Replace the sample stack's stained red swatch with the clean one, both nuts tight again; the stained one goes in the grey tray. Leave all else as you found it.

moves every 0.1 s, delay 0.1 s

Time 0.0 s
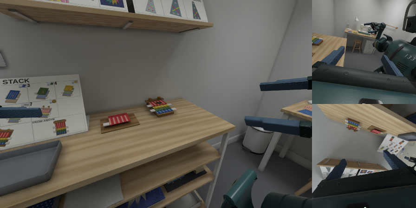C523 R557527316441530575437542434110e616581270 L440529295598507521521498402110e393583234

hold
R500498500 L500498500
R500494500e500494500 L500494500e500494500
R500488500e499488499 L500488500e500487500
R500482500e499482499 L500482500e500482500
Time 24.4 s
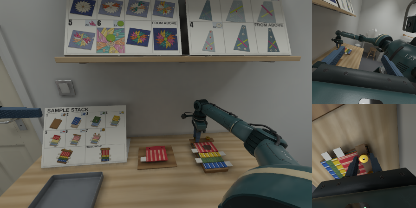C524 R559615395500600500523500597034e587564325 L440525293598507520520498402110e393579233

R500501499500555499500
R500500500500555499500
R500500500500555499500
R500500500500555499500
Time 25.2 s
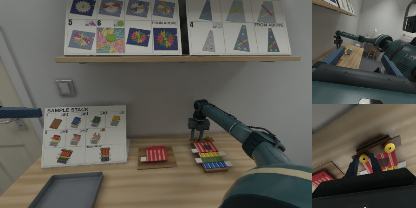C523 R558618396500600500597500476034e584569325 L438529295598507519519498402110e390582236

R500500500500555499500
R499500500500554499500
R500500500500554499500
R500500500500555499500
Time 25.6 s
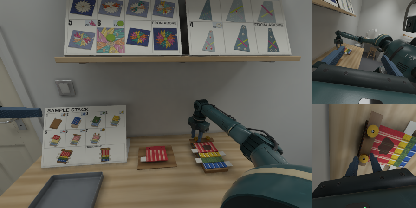C523 R557618396500600500538500408034e583572325 L438529295598507519519498402110e390582236

R500501500500555499500
R500501500500550499500
R500500500500531499500
R500500499500511500500
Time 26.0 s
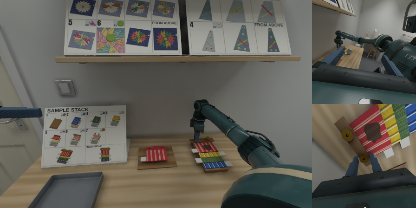C523 R558618396500600500469500405034e582574325 L438529295598507519519498402110e390582236

R500500500500502500500
R500500500500500500486
hold
hold
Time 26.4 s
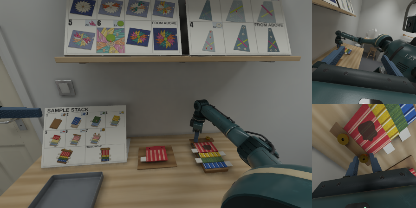C522 R557618396500600500459500409026e581575325 L438529295598507519519498402110e390582236

hold
R500500500500496500500
R500500500500477500494e503494501
R500499500500456501500
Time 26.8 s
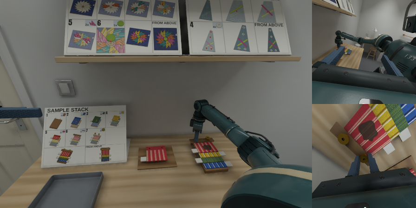C523 R558618396500600500462500408025e581575325 L438529295598507519519498402110e390582235

R500499500500447501500
R500499500500445501500
R500499500500445502500
R500499500500445502500
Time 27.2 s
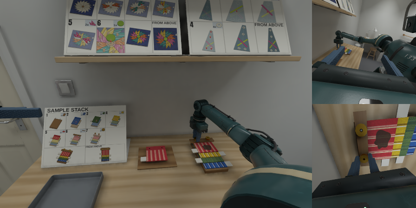C523 R557619396501600500534500406025e583572325 L438529295598507519519498402110e390582235

R500499500500446501500
R500499500500445501500
R500499500500445501500
R500499500500445502500
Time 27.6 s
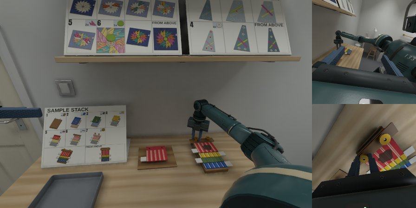C523 R557619396500600500596500472025e584570325 L438529295598507519519498402110e390582235

R500499500500444502500
R500499500500445501500e503493500
R500499500500445501500
R501499500500445501500
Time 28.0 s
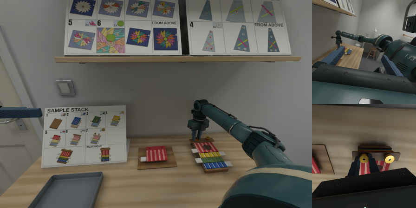C524 R559615395500600500585500553025e587564325 L440525293598507520520498402110e393579233

R500499500500445501500
R500499500500445501500
R500499500500446502500
R501499500500445501500
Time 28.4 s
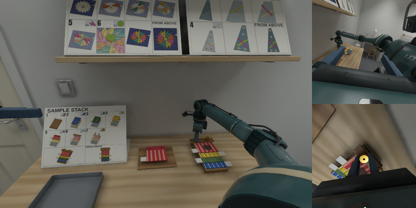C524 R559615395500600500517500598025e587563324 L440525293598507520520498402110e393579233

R501499500500444501500
R500499500500448501500
R500499500500460501500
R500499500500475500500
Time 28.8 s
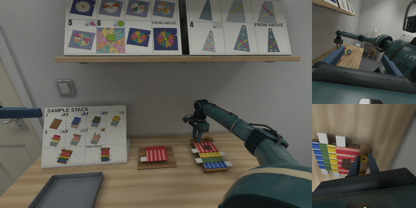C524 R559615395500600500448500585025e587563324 L440525293598507520520498402110e393579233

R500499500500488500500
hold
hold
hold
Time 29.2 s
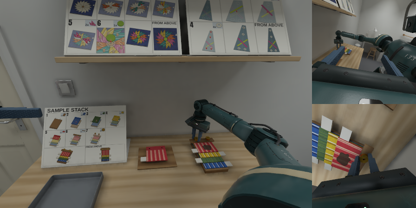C524 R559615395500600500430500571025e587563325 L440525293598507520520498402110e393579233

hold
R500498500
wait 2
R500498500500508500510
R500498500500518500500
R500499500500533499500
R500501500500548499500e500500501
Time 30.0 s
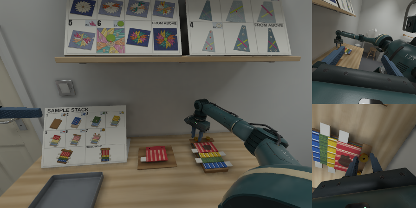C524 R559614395500600500453500588035e587563325 L440525293598507520520498402110e393579233

R500501500500554499500
R500500500500555499500
R500501499499555499500
R500501499499555499500
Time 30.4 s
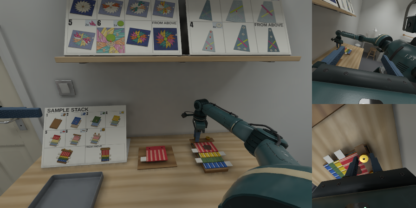C522 R557618396500600501523499597035e585567326 L438529295598507519519498402110e390582236

R500500500500555499500
R500500500500555499500
R500500500499555499500
R500500500499554499500
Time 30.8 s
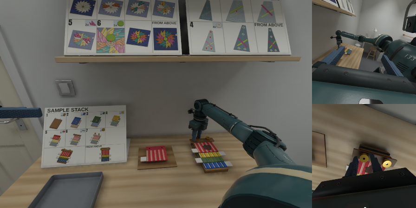C522 R558618396500600500588500547035e585568326 L438529295598507519519498402110e390582236

R500500500500555499500e500500500
R500500499500555499500
R500500500500555499500
R500501500500555499500
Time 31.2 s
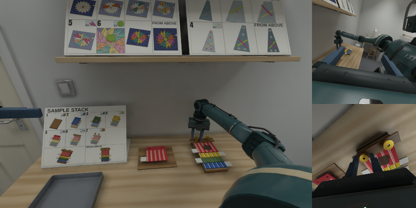C524 R559614395500600500594500467035e586566324 L440525293598507520520498402110e393579233

R500501500500555499500
R499500500500555499500
R500500500500555499500
R500500500499555499500
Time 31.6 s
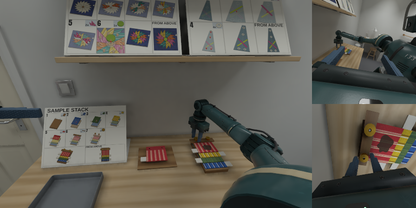C524 R559614395500600500529500404035e585569324 L440525293598507520520498402110e393579233

R500500500499555499500
R500500500500551498500e499502500
R500500500500532499500
hold
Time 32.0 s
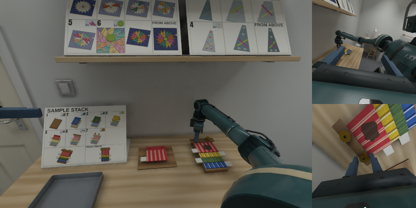C524 R559614395500600500461500408035e584570324 L440525293598507520520498402110e393579233

hold
R500500500500500500485
hold
hold
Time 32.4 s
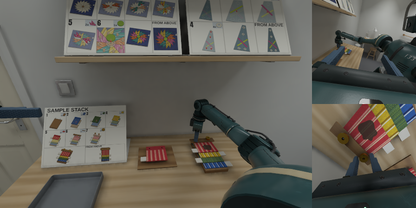C523 R557618396500600500459500409028e582573325 L438529295598507519519498402110e390582236

hold
R500500499500496500500
R500500499500476500495
R500500499500456501500
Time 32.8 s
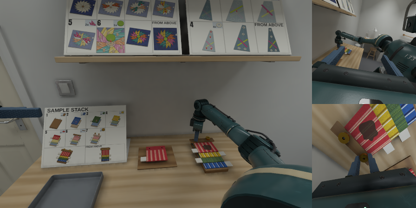C523 R557618396500600500466500406024e582573325 L438529295598507519519498402110e390582235

R500500500500447501500
R500500500500444501500
R500500500500445501500
R500499500500445501500
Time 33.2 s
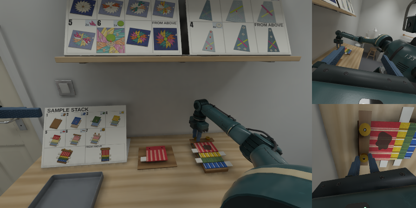C522 R557618396500600500552500415024e583571326 L438529295598507519519498402110e390582236

R500499500500445502500
R500499500500445502500
R500499500500445501500
R500499501500444501500e502493501
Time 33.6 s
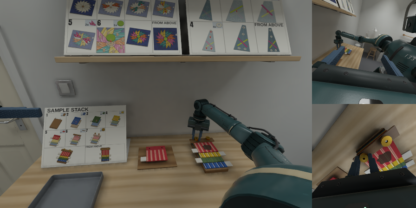C523 R558618396500600500598500482024e584570325 L438529295598507519519498402110e390582236

R500499501500445502500
R500499501500445502500
R500499500501444502500
R499499500501445502500
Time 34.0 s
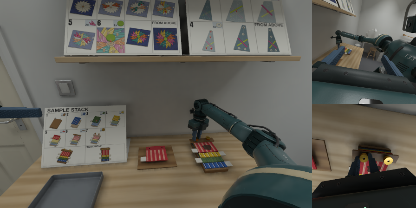C523 R558618396500600500585500553024e584568326 L438529295598507519519498402110e390582236

R499499500500445501500
R499499500500445501500
R499499500500445501500
R499499500500444501500
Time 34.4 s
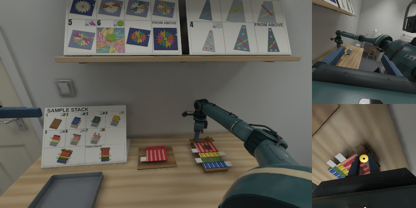C523 R558618396500600500508500600024e585567326 L438529295598507519519498402110e390582236

R499499500500445501500
R500499500500448501500
R500499500500461501500
R500499500500475501500
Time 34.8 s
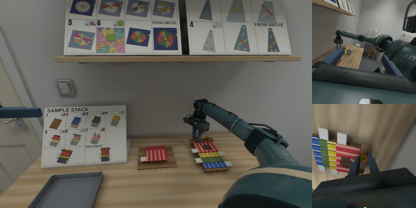C523 R557618396500600500438500579024e586566326 L438529295598507519519498402110e390582235

R500499500500488501500
hold
R500499500500500500500
hold
R500499500500502500510
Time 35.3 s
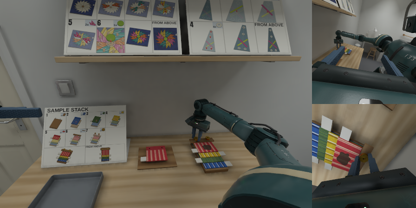C523 R557618396500600500430500572024e586566326 L438529295598507519519498402110e390582235

R500500500500508500500e501497500
R500501500500517500500
R501501500500533499500
R500501499499547499500
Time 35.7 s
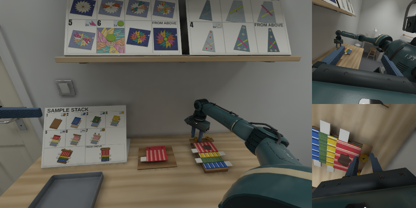C524 R559614395500600500445499584034e588562325 L440525293598507520520498402110e393579233

R500500499499554499500
R500500500500555499500
R500500500500555499500
R500500500500555499500
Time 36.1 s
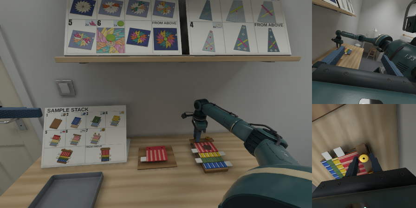C523 R558618396500600500513500599034e585567326 L438529295598507519519498402110e390582236

R500500500500555499500
R500500500499555499500
R500501500499555499500e498501501
R500501500500556499500
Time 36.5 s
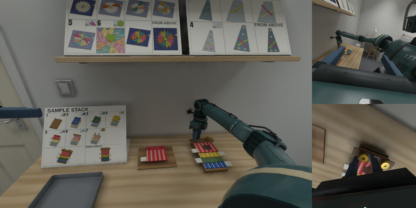C523 R558618396500600500582500557034e585569326 L438529295598507519519498402110e390582236

R500500500500555499500
R500500499500555499500
R500500500500555499500
R500500500500554499500
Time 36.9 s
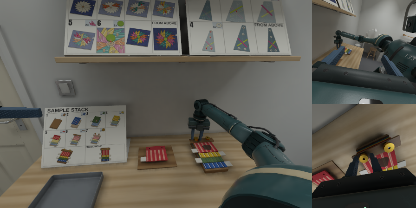C524 R559614395500600500597500477034e586566324 L440525293598507520520498402110e393579233

R500500500499555499500
R500500500500555499500
R500500500500555499500e499502500
R500500500500554499500
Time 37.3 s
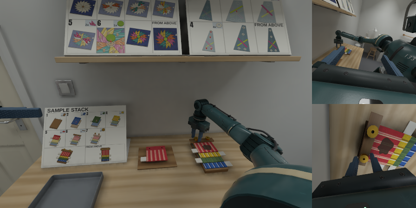C524 R559614395500600500548500412034e585568324 L440525293598507520520498402110e393579233

R500500500500554499500
R500501499500551499500
R500500500500532499500
R500500500
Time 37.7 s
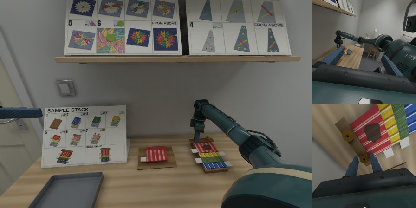C524 R559614395500600500470500405034e584570324 L440525293598507520520498402110e393579233

hold
R500500500500500500486
R500500500
hold
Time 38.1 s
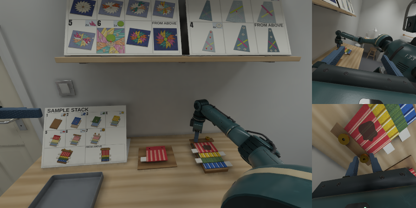C524 R559614395500600500460500408026e584570324 L440525293598507520520498402110e393579233

hold
R500500500500496500500
R500500500500477501494
R500500500500456501500
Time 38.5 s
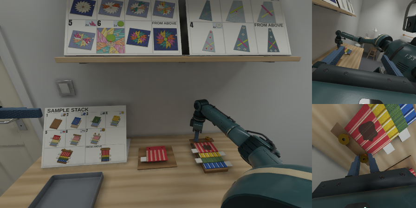C524 R559614395500600500466500406025e584570324 L440525293598507520520498402110e393579233

R500500500500446501500
R500500500500445501500
R500500500500445501500
R500499499499445501500e503493501
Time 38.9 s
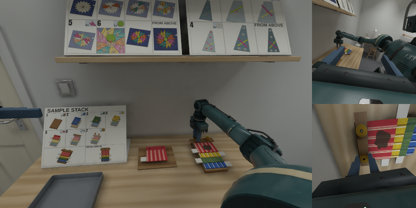C524 R559614395500600501544500410025e585568324 L440525293598507520520498402110e393579233

R500499499499445501500
R500499499500445501500
R500499500500445501500
R501499500500445501500
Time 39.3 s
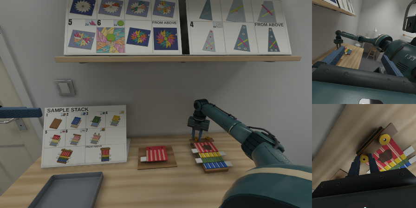C523 R557618396500600500596500472025e584569326 L438529295598507519519498402110e390582235

R501499500500445501500
R501499500500445501500
R501499500500445501500
R501500500500445501500
